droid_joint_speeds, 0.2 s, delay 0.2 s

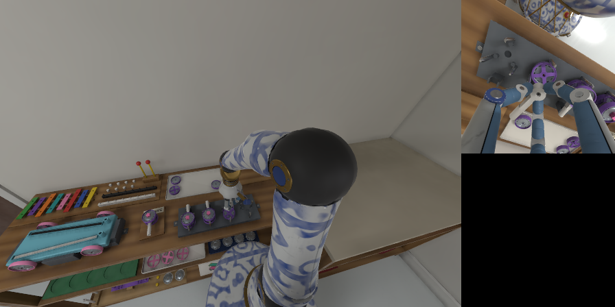R joints 1 6 11 131 -1 43 -78, 374 53 881, -1 0 -100, 3 100 0, 19, tips 0 -17 147, 16 9 146, -15 8 146. Torso joints 454. Base. Camera 22 133 1486, 73 -17 -66, -22 -98 0

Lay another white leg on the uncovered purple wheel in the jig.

[0.00, -0.01, 0.01, 0.02, 0.02, -0.01, -0.06, 0.97, 0.000, -0.012, 0.002, 0.016, 0.012, 0.015, -0.024, 0.008, 0.013, 0.000, 0.000, 0.000, 0.00]
